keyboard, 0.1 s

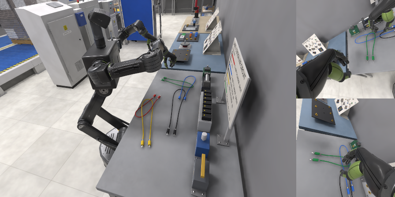R 120 560 1111, 0 100 -1, 83 1 56, 25, tips 15 26 124, 24 66 125, 6 66 125, -10 40 66, -21 39 60. L 4 496 1321, 0 100 -1, -100 0 -5, 25, tips 15 -26 124, 24 -66 125, 6 -66 125, -10 -40 66, -21 -39 60. Base. Camera 749, -5 61 79, 100 8 0

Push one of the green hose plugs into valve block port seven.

R> a8 f17 w19 q3 x7 thumb -1 -12 4 index 0 7 2 middle 0 7 3 ring 0 1 2 little 1 0 2 L> x7 thumb -1 12 4 index 0 -7 2 middle 0 -7 3 ring -1 0 3 little 1 0 2
